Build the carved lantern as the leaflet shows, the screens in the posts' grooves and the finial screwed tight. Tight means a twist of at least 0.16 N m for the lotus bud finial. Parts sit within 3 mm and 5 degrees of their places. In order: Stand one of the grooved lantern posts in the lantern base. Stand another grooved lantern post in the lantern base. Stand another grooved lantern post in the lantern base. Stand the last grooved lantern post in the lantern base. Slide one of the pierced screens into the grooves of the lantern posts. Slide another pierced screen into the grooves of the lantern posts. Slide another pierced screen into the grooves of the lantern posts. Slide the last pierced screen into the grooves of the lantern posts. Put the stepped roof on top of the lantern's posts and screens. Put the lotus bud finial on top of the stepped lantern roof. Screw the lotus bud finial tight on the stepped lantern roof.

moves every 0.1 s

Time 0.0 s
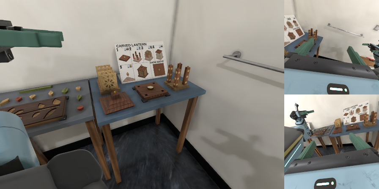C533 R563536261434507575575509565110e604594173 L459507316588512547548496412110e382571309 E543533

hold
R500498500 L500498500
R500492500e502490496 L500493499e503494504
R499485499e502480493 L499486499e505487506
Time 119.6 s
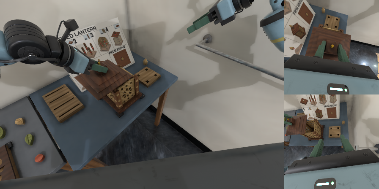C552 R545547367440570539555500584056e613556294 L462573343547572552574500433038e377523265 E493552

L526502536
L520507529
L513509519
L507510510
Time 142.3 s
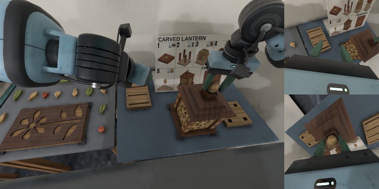C552 R561578317501600499400501508042e628542283 L500569327535570563588498453055e406515285 E493552

R500500500499445500500
R500500500500445500500
R500500500500444501500e501499499
R500500500499448501500
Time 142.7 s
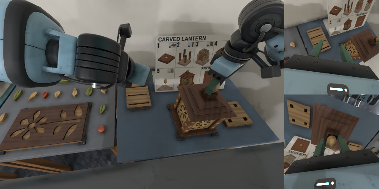C552 R561578316501600500426500433042e627543283 L500569327535570563588498453055e406515285 E493552

R500500500500468500500
R500500500500488500500
hold
R500500500500500500491
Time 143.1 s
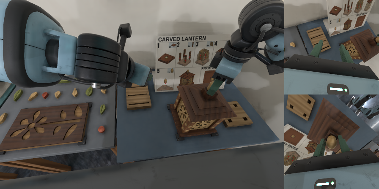C552 R561578316501600499440500420042e627543283 L500569327535570563588498453055e406515285 E493552

hold
R500500500500501500491
R500500500500501500491
R500500500500500500500
hold
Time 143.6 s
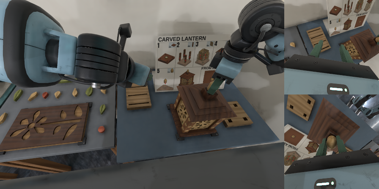C552 R561578317501600500440500420030e627543283 L500569327535570563588498453055e406515285 E493552

R500500500500504500491
R500500500500523500500
R500500500500543500500
R500500500501553499500
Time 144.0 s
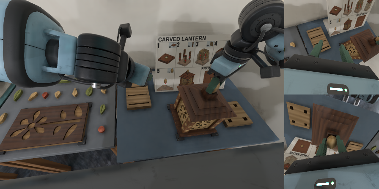C552 R561578316501600499412500452030e627544283 L500569327535570563588498453055e406515285 E493552

R500500500501555499500e501496499
R500500500501556499500
R500500500500556498500
R501500500500555498500
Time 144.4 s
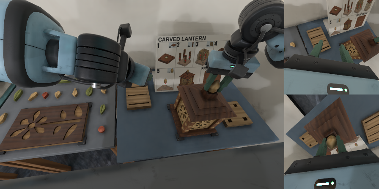C552 R561578317500600499405500532030e628543282 L500569327535570563588498453055e406515285 E493552

R501500500500555498500
R501500500500556499500e501496499
R500500500500555499500
R500500500500555499500
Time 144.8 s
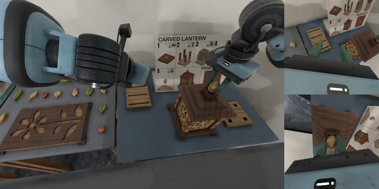C552 R561578317500600500459500591030e628542282 L500569327535570563588498453055e406515285 E493552

R500500500500556499500
R501500500500555499500
R501500499500555499500e499494500
R501500499500556499500
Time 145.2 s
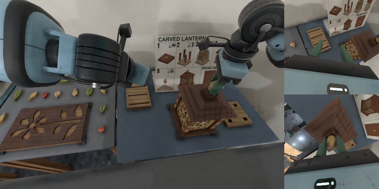C552 R561578317501600500539500592030e628541282 L500569327535570563588498453055e406515285 E493552

R500500500500556499500
R500500500500555499500
R500500500501555499500
R501500500501555499500
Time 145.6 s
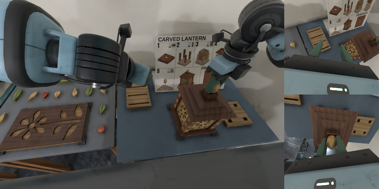C552 R561578317500600499594500534030e628541282 L500569327535570563588498453055e406515285 E493552

R501500500501555498500e500496500
R500500499500555498500
R500500499500556498500
R501500500500555498500
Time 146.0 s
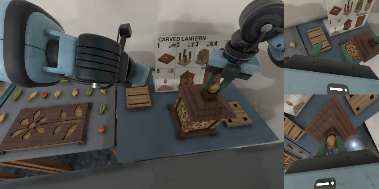C552 R561578317500600500589500454030e628540282 L500569327535570563588498453055e406515285 E493552

R501500500500555498500e499496501
R500500499500555498500
R500500499499556499500
R500500500499555499500
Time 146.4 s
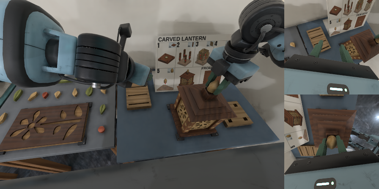C552 R561578317501600500526500404030e628539281 L500569327535570563588498453055e406515285 E493552

R500500500500551499500
R500500499500532499500
R500500500499512500500
hold
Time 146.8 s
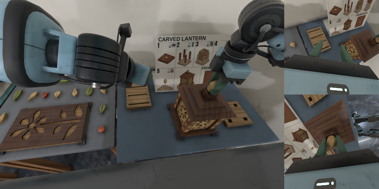C552 R561578317501600500488500401030e628539282 L500569327535570563588498453055e406515285 E493552

hold
R499500499500500500515
R499499499500496500512e501496499
R499499500500477501500e499497500
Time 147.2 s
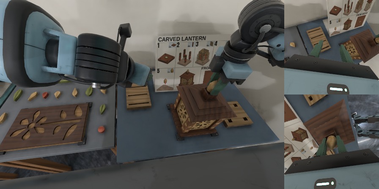C552 R561578316501600500494500400030e628538282 L500569327535570563588498453055e406515285 E493552

R500499500500457501500
R500499500499447500500
R500499500499445500500
R500501500499444501500e501500499
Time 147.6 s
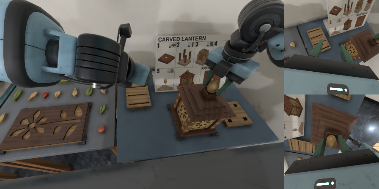C552 R561578317501600500566499425042e628539282 L500569327535570563588498453055e406515285 E493552

R500500500500445501500
R500500500500445501500
R500501500500445500500
R500500500500445500500
